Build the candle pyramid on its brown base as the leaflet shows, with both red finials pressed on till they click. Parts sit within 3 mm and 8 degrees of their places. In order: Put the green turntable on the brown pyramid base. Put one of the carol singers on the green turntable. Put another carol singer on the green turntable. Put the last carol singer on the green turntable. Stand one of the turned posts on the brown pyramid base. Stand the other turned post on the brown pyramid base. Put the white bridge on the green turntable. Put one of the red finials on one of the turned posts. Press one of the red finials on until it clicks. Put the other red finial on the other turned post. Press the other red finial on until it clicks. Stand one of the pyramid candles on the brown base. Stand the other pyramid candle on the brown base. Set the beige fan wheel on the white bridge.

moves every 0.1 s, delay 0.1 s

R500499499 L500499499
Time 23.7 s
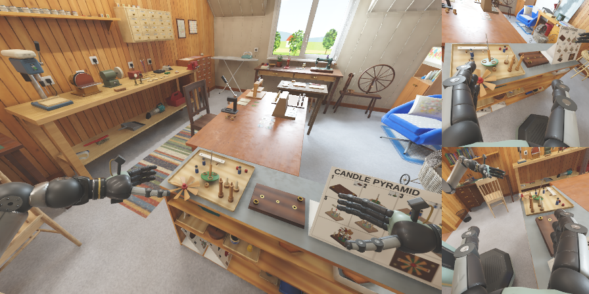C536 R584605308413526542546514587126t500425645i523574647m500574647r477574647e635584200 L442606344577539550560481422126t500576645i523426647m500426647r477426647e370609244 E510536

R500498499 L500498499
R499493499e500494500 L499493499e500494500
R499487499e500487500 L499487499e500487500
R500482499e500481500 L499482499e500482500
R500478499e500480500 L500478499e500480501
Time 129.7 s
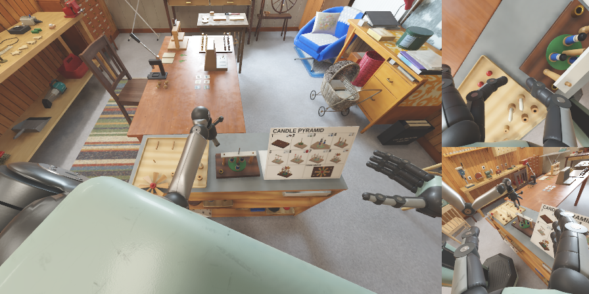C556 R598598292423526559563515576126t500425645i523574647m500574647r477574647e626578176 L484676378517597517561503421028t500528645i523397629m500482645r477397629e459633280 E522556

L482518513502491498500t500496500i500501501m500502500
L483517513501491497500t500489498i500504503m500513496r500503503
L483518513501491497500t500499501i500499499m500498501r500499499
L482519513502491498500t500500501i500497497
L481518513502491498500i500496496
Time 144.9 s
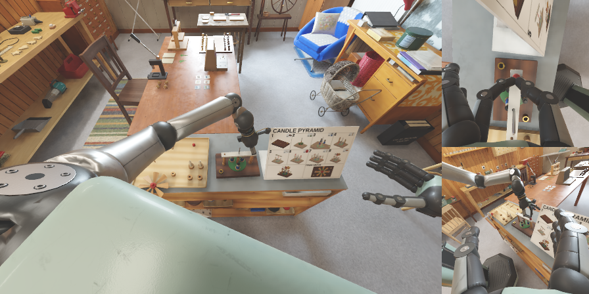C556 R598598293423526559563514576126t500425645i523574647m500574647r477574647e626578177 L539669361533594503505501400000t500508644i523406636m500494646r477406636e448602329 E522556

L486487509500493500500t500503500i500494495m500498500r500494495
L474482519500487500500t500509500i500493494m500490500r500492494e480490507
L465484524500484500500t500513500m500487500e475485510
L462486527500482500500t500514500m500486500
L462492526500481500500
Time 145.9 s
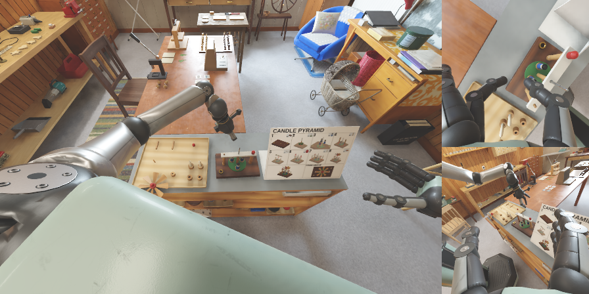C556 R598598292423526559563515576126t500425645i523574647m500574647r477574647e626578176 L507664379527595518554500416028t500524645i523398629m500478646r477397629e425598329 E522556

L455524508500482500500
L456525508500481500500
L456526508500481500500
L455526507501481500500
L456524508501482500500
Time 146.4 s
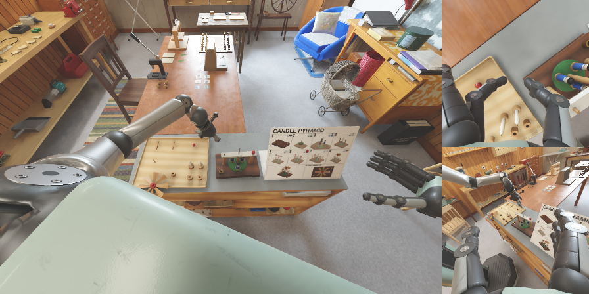C556 R598598292423526559563515576126t500425645i523574647m500574647r477574647e626578176 L483678385519595525580500440028t500524645i523398629m500478646r477397629e412604319 E522556

L456525508500482500500e491516477
L457524509501482499500e497521474
L458526507501482500500e501521474
L468524506501486500500e506518480
L480522503500491500500e509516485
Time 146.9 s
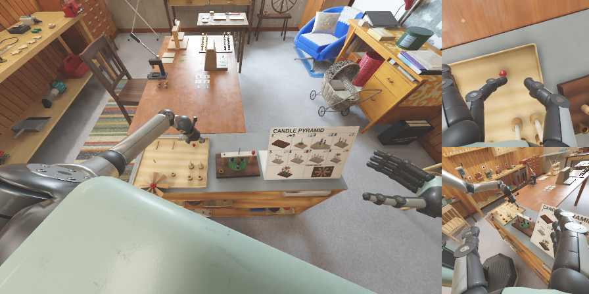C556 R598598292423526559563515576126t500425645i523574647m500574647r477574647e626578176 L459692390509595530596500471028t500524645i523398629m500478646r477397629e408613306 E522556

L490514501e509511490
L498505500501499500500e506506495
hold
hold
L500499500
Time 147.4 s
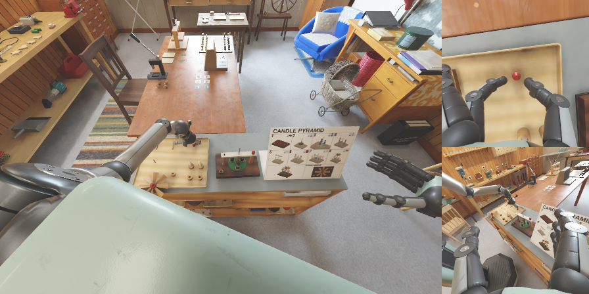C556 R598598292423526559563515576126t500425645i523574647m500574647r477574647e626578176 L453699391507595531598500480028t500524645i523398629m500478646r477397629e411618301 E522556

hold
hold
L500501501
L500503502e507504500
L501507502e510505499
L501511502e509504500
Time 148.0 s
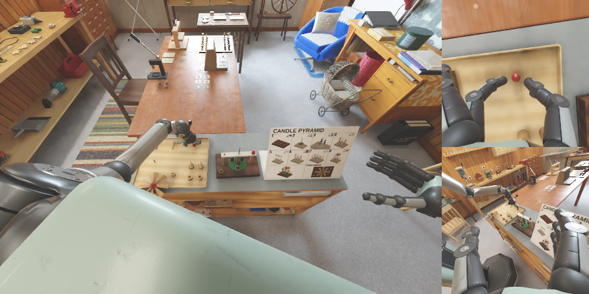C556 R598598292423526559563515576126t500425645i523574647m500574647r477574647e626578176 L453700392507595531598500480028t500524645i523398629m500478646r477397629e413619301 E522556

L501510502
L500508500
L499505499
hold
Lm500499501
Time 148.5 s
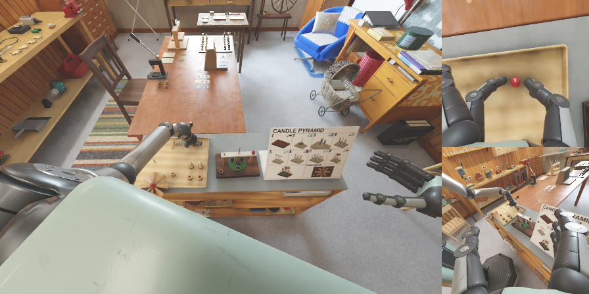C556 R598598292423526559563515576126t500425645i523574647m500574647r477574647e626578176 L454704392507595531598500479028t500524644i523398629m500478646r477397629e414620301 E522556

L499501499500500501500t500499501m500500501
Lt500496501m500504501
hold
L499501499t500495500m500506500
Lt500494500m500506500
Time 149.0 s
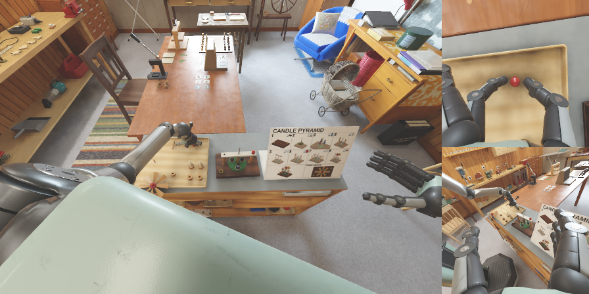C556 R598598293423526559563515576126t500425645i523574647m500574647r477574647e626578177 L454704392507595531598500479024t500523645i523398629m500481647r477397629e414620301 E522556

Lt500494500m500506500
Lt500494500m500506500
Lt500494499m500506499
Lt500497498m500504498
Lt500493497i500503503m500510495r500502502
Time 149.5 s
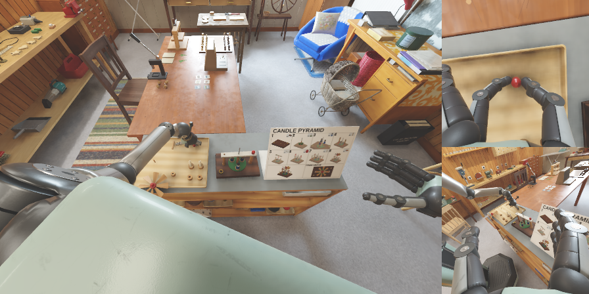C556 R598598293423526559563515576126t500425645i523574647m500574647r477574647e626578177 L454704392507595531598500479014t500519646i523398629m500487648r477397629e415620301 E522556

Lt500489496i500506505m500516493r500505505
Lt500488496m500516493r500507506
Li500506505r500507506
Li500506505r500506505
Li500507505r500507505
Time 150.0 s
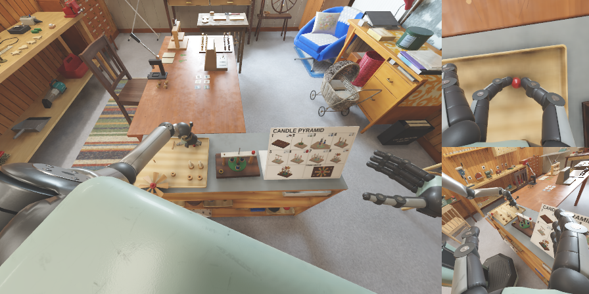C556 R598598292423526559563515576126t500425645i523574647m500574647r477574647e626578176 L454704392507595531598500479012t500518645i523403634m500488646r477403634e415620301 E522556

Li500507505
hold
L499499498i500504503r500504502
L502489496e504505494
L507477493500501500500i500501501r500504503e506509489
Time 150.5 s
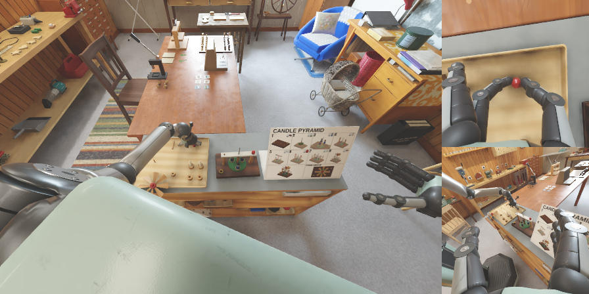C556 R598598292423526559563515576126t500425645i523574647m500574647r477574647e626578176 L454704392506595531598500479011t500517645i523411640m500488646r477411640e414620301 E522556

L519471485500502500500i500499499r500505503e514515482
L529472477500502500500e525520476
L535472473500503500500r500500499e533521473
L534472473500503500500r500500499e535517476
L535472473500503500500r500501500e537514479
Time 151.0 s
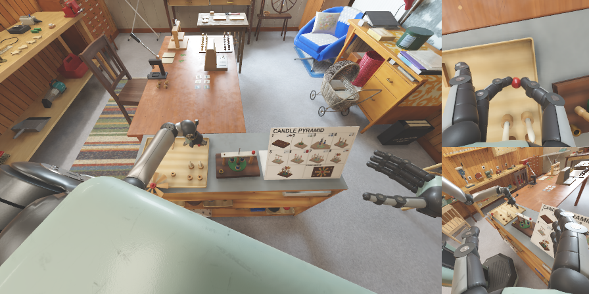C556 R598598292423526559563515576126t500425645i523574647m500574647r477574647e626578176 L466690383508595531597500476011t500517645i523415643m500488646r477417643e424629290 E522556

L534473473500503500500r500505502e541512479
L535472473499503500500e545510479
L535472473499503501500e544506480
L535472473e541502482
L534473473500502500500e539500484
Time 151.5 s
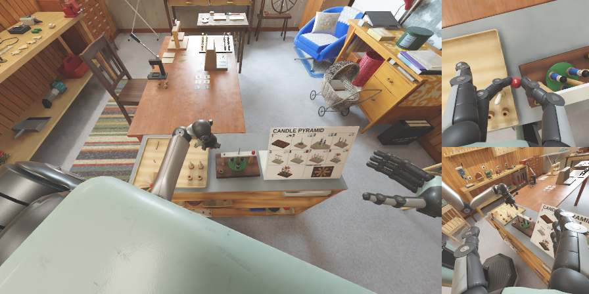C556 R598598292423526559563515576126t500425645i523574647m500574647r477574647e626578176 L487674367509595530595500470011t500517645i523416643m500488646r477421644e450635275 E522556

L531477475500503500500e532499486
L528483478499503500500e522498489
L517498487e503500497
L506511494e487501504
L499512499e486502505
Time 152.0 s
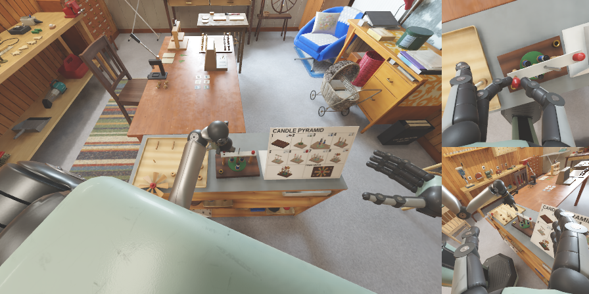C556 R598598293423526559563515576126t500425645i523574647m500574647r477574647e626578177 L500666357510595529594500467011t500517645i523416643m500488646r477421644e458635271 E522556

L498505500e494501503
L499501499
hold
hold
hold
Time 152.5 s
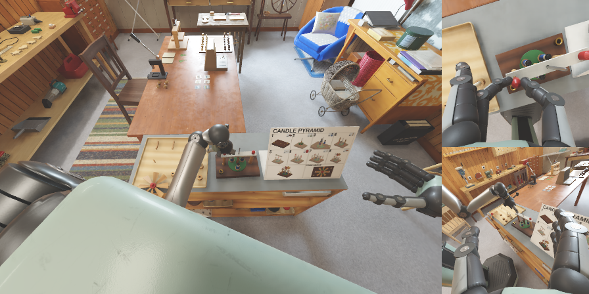C556 R598598293423526559563515576126t500425645i523574647m500574647r477574647e626578176 L501669356510595529594500467011t500517645i523416643m500488646r477421644e455635271 E522556

hold
hold
L499501501
L498502502
L498502502499500499500
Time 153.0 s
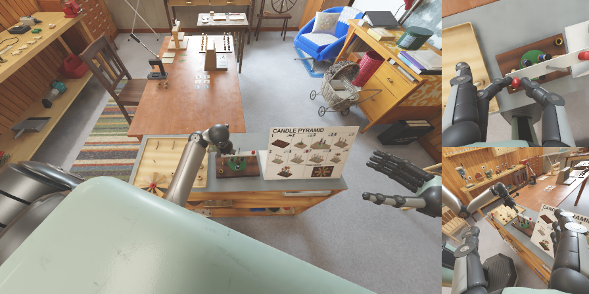C556 R598598293423526559563515576126t500425645i523574647m500574647r477574647e626578177 L501669357510595529594500467011t500517645i523416643m500488646r477421644e454635272 E522556

L498503501
L499503500
L498503500
L499503499
L499503499
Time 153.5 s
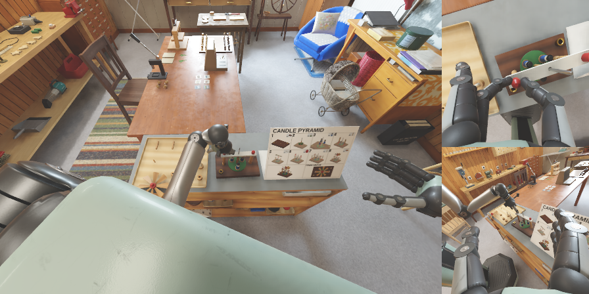C556 R598598293423526559563515576126t500425645i523574647m500574647r477574647e626578177 L501671358511595528594499467011t500517645i523416643m500488646r477421644e454635272 E522556

L498503500
L498503500
L499502499
L499502499
hold
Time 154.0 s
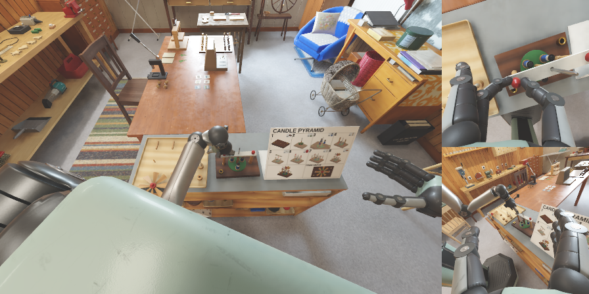C556 R598598293423526559563515576126t500425645i523574647m500574647r477574647e626578176 L501673357511595528594499467011t500517645i523416643m500488646r477421644e451635273 E522556

L499499499
hold
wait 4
Lm500514494r500501501
Lt500495498i500498499m500507497r500501500
Lt500501500i500499500m500501500r500500499
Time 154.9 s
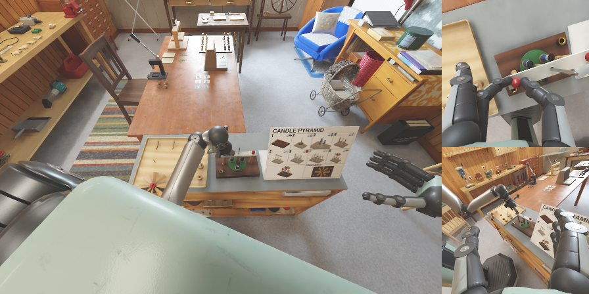C556 R598598293423526559563515576126t500425645i523574647m500574647r477574647e626578177 L501673357511595528594499467011t500517645i523416643m500488646r477421645e451635273 E522556

Lm500499500r500499500
Lt500501500r500499500
Lt500501500i500501500m500499500
Lt500502500i500498499m500498500r500498499
Lt500504500m500495500r500496498
Li500499500
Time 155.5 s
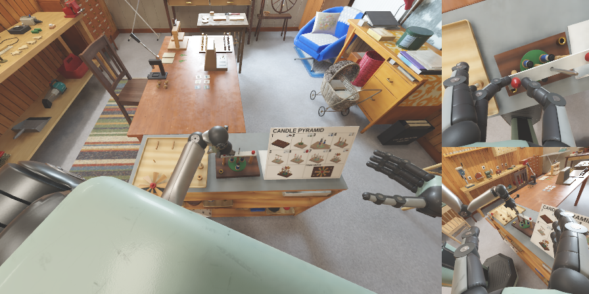C556 R598598293423526559563515576126t500425645i523574647m500574647r477574647e626578177 L501673357511595528594499467016t500520645i523416643m500485647r477421644e451635273 E522556

Lt500502500i500493495r500489494
Lt500499500r500487492
L499496499i500488491r500487491
L498491498t500499500i500489491r500488491
L499489497i500491493
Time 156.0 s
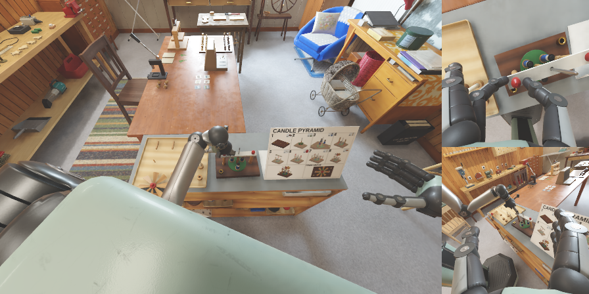C556 R598598293423526559563515576126t500425645i523574647m500574647r477574647e626578176 L501673357511595528594499467023t500522645i523407637m500481647r477407636e452635273 E522556

L499489496r500494496
L499493497
L498497499i500499499r500499499
hold
Lt500499500m500501500
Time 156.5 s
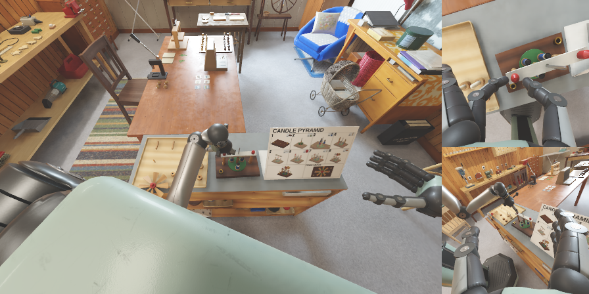C556 R598598293423526559563515576126t500425645i523574647m500574647r477574647e626578177 L500669356511595528594499467022t500521645i523398630m500481647r477399630e456635270 E522556

Lt500496500m500504500
L499499499t500495500m500505500
Lt500495500m500505500
Lt500495500m500505500
Lt500495500m500505500
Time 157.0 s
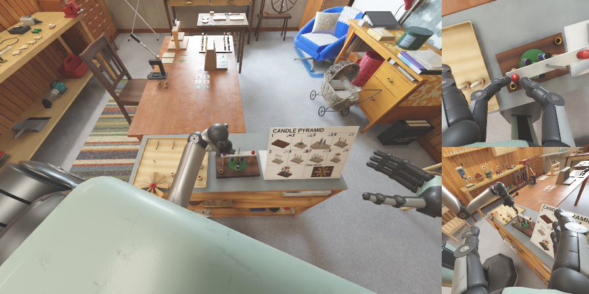C556 R598598293423526559563515576126t500425645i523574647m500574647r477574647e626578177 L500668356511595528594499467013t500517645i523398629m500486647r477401632e457635270 E522556

Lt500495500m500505500
Lt500495500m500506500
Lt500495500m500506500
Lt500495500m500505500
Lt500497500m500501500
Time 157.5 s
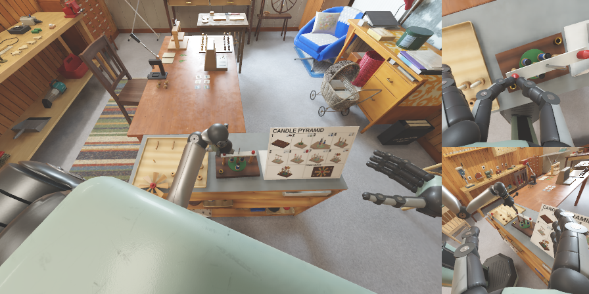C556 R598598293423526559563515576126t500425645i523574647m500574647r477574647e626578177 L500668356511595528594499467000t500510645i523398629m500493647r477401632e457635270 E522556

L499501499t500494497i500502501m500510495r500498498
L499504499t500487494i500505504m500521489r500501500
L498506500t500487494i500506505m500521489r500506505
L498508499t500493497i500506505m500512495r500506505
L499510499t500495498i500506505m500508497r500501501
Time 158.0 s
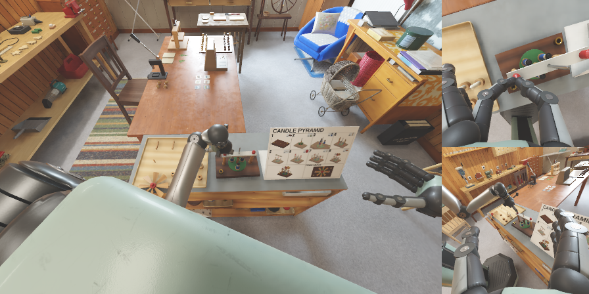C556 R598598293423526559563514576126t500425645i523574647m500574647r477574647e626578177 L501670357511595529594499467000t500508645i523403634m500495646r477406637e454635271 E522556

L499512499i500506504r500498498
L498512499i500503502r500496497
L498512499i500500499
hold
Li500498498r500497497
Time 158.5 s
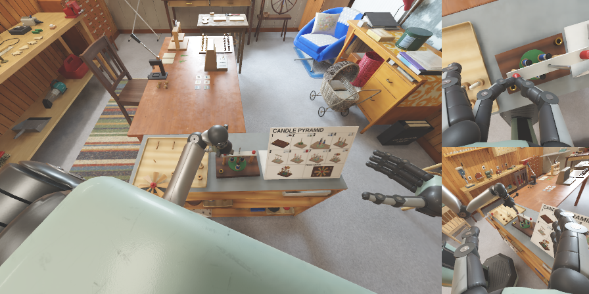C556 R598598293423526559563514576126t500425645i523574647m500574647r477574647e626578178 L501670357511595529594499467000t500508644i523408637m500494646r477404635e453636272 E522556

Li500498499
hold
Lr500496497
L499506499t500497499i500499499m500507498r500496497
L499498499t500505500i500496497m500497500r500493494
